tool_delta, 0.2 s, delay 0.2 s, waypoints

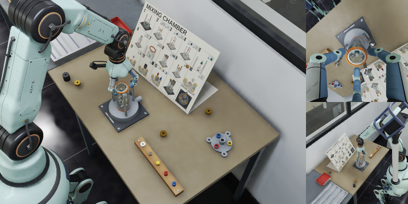R -137 1064 866, 0 100 0, 46 0 89, 62, tips 0 -40 146, 34 19 147, -34 20 146. Base. Camera 1235, -1 81 59, 100 1 0

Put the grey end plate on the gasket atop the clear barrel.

R499500482500500500492t500507500i495497500m504497500 B500500500
